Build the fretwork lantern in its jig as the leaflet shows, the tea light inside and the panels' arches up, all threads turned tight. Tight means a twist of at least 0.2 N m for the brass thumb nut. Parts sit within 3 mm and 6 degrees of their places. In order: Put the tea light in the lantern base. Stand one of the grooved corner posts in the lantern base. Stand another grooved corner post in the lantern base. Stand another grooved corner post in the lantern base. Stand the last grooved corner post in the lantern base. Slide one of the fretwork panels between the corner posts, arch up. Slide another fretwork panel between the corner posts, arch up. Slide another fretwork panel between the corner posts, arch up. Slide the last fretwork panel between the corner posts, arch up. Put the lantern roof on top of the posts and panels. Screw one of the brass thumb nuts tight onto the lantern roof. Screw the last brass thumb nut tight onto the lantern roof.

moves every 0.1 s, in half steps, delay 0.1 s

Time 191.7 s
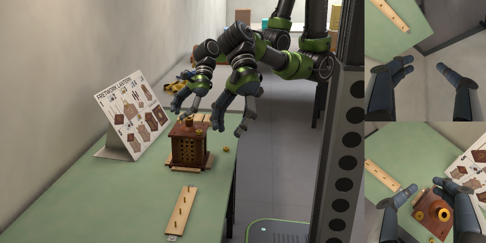C523 R492608531440577477443479580030t500476645i512523647m488523647e589563603 L523586443466587464561491421046t500532646i512469646m488469647e601567520

R479492512517414501500
R481494513523416498500
R484494515530418497500
R488496516537422497500
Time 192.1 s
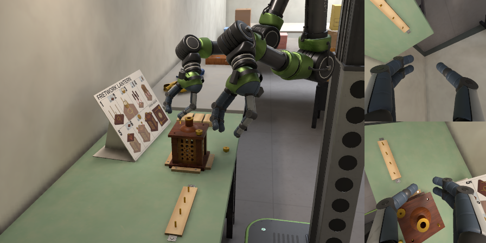C523 R489607532455581461413472541030t500476645i512523647m488523647e576557600 L523586443466587464561491421046t500532646i512469646m488469647e601567521

R491496520543426502500
R494498522548428505500
R499498522552432511500
R501500521554434516500
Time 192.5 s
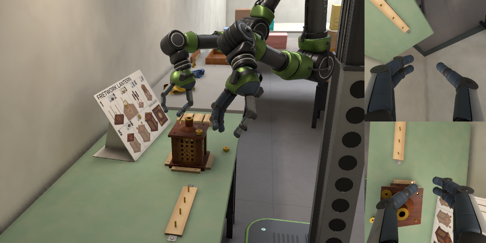C523 R487608535468588466406466501030t500476645i512523647m488523647e567550595 L523586443466587464561491421046t500532646i512469646m488469647e601567521

R505502522553438523500
R507502523553438529500
R510504527550440534500
R513504528547438537500
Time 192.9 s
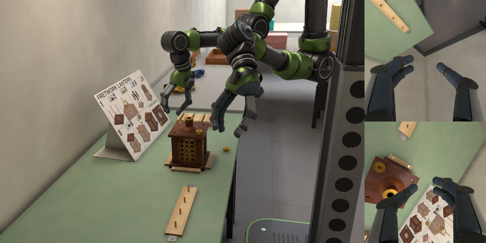C523 R488608539465592481419460457030t500476645i512523647m488523647e565546589 L523586443466587464561491421046t500532646i512469646m488469647e601567521

R517504530540436541500
R521506532534432540500
R524506533527430541500
R530506536522426539500
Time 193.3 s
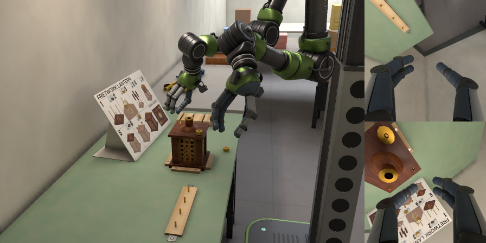C523 R490609543452586485451459423030t500476645i512523647m488523647e575553590 L523586443466587464561491421046t500532646i512469646m488469647e601567521

R537506539517424534500
R542506542512420530500
R549506543510418525500
R553506542509416518500
